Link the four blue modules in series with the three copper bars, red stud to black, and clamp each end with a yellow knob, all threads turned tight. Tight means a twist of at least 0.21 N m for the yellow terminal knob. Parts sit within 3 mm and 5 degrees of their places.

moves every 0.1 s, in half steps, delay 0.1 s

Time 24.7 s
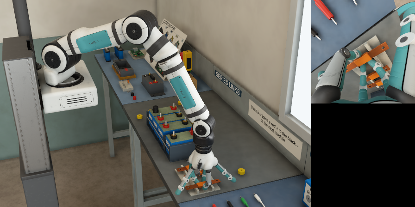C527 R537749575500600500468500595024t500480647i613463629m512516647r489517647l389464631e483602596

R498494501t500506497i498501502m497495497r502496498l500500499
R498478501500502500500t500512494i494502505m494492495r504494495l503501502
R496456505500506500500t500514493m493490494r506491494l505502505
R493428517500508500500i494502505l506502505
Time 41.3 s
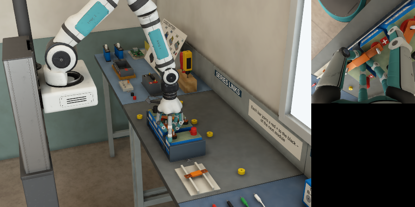C527 R508729647501600500596499527019t500478647i589471645m509512646r490513645l411471645e468572639

Rm501500500r499500500
Rt500499500m501500500r499501500
Rm501501500r499501500
Rt500497500m503503500r497503500
hold
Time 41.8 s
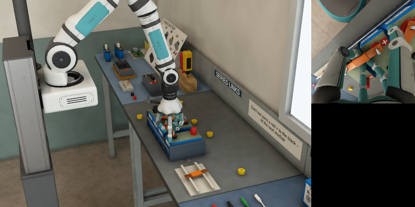C527 R508729647500600500596499527023t500476647i589471645m510513646r489514646l411471645e469573639

Rr498502500
Rt500500499i511496493m503504500r498503500l489496494
Rt500502500i513495492r499503501l484495491
R499496498t500502500i513495492m502503501r499503501l483495489
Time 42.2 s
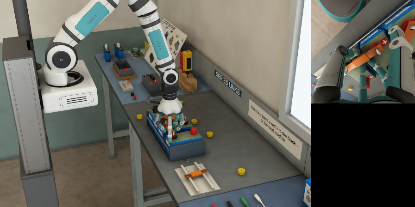C527 R508729647501600500596499527030t500474646i594470643m513517646r487517645l406469643e469573639

R501492496500498500500i512496491m501502501l487496491
R504480486500492500500i511497492l491497492
R510470472500482500500i509497493m500501500l494498495
R522468442500466500500
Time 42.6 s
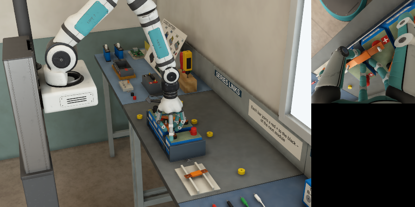C527 R509726645500600500595499531032t500475647i609465633m514519647r486519646l390464632e468571638

R535472416500452500500
R540482401500440500500i501500499l499500499
R540490399498430499500
R541496397498422499500
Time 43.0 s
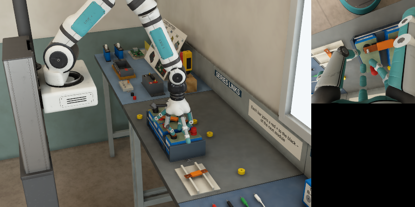C527 R517722627500600501576499564032t500475647i612464630m514520647r486519646l388464630e467570628

R543502398498420499500
R543512398498420499500i502499498
R542524401498418499500
R535544412498418499500
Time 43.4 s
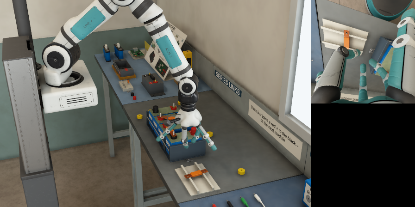C527 R526723605500600500527500596032t500475647i612464630m514520647r486519646l387464629e470574616

R528560429499422498500i501500499
R516558457501430498500
R507544481498442499500
R501526496498460499500
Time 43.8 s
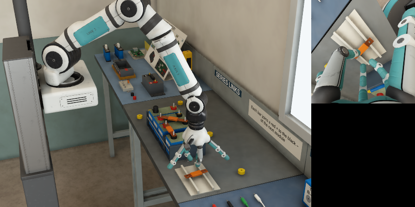C527 R531735592500600501473499596032t500475647i612464630m514520647r486519646l387464629e478586607

R498514501499476498500i502499498
R498504501501488498500
R498500501
Ri501500499
